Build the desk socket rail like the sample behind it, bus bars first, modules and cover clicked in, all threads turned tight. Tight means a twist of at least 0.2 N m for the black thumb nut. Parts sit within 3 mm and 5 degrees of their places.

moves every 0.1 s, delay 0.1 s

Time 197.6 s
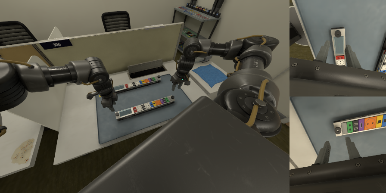C553 R558631364500600500407500462040e611549343 L451631325500600500497500600040e416535283 E464553

done
